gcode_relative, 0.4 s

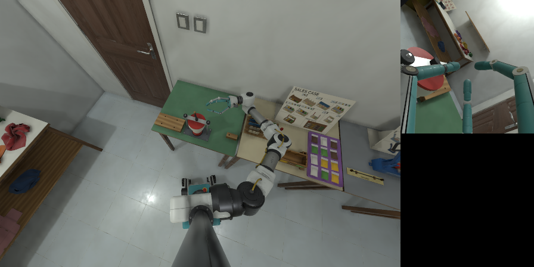R 616 -112 308, -10 99 -4, 88 11 45, 31, tips 0 -22 199, 19 11 199, -19 12 200. Base. Camera 90 -15 1078, 39 -3 -92, -9 -100 0

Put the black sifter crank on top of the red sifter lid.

M2
